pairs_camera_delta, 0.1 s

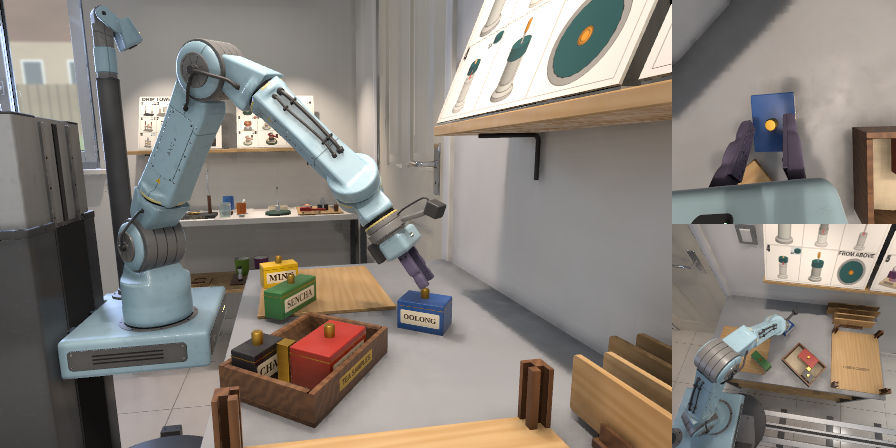R 140 92 683, 55 83 -9, -39 16 -91, 34. Base. Camera 291, -2 -99 -16

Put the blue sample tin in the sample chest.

position x=+2 y=+12 z=+7 rotation rx=+0.0 ry=+0.0 rz=-0.1 grip=-5
